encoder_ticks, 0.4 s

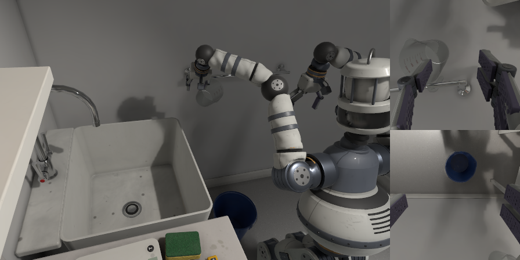R joints 161 2 94 77 -42 -104 83, 277 47 1093, 0 0 -100, 0 100 0, 120. L joints 155 -6 -68 64 75 -82 -67, 560 385 1071, 54 -12 -83, 25 97 2, 64. Torso joints 386. Camera -363 721 1587, 74 -28 -62, -29 -95 9
3876,2076,3117,2929,1574,866,2993,120,3813,1981,1273,2778,2901,1112,1283,64,386

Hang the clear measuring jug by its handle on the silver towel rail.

done
